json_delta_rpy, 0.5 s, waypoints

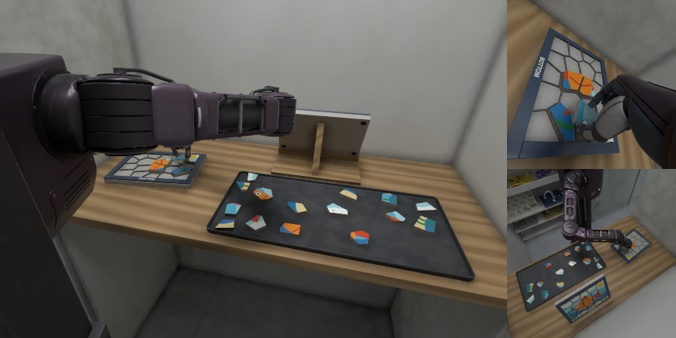R 515 -115 885, 1 2 -100, 55 83 2, 17, tips 13 18 104, 13 59 105, 5 38 52, -9 35 47, -18 35 43. Base. Camera -299 -332 1307, 87 -1 -50, -1 -100 0

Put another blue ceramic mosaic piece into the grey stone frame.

{"arm": {"position": {"x": 49.6, "y": 138.2, "z": -1.4}, "rotation": {"roll": 0.3, "pitch": -0.4, "yaw": 16.3}, "grip": 0.03, "thumb": {"thumb_x": 1.0, "thumb_y": 9.6, "thumb_z": -1.8}, "index": {"index_x": 1.2, "index_y": -10.5, "index_z": -2.2}, "middle": {"middle_x": 0.0, "middle_y": 0.2, "middle_z": 0.7}, "ring": {"ring_x": -0.2, "ring_y": 0.2, "ring_z": -0.1}, "little": {"little_x": 0.6, "little_y": -0.8, "little_z": 0.6}}, "base": {"forward": -0.1, "left": 0.1, "turn_left": 0.0}}
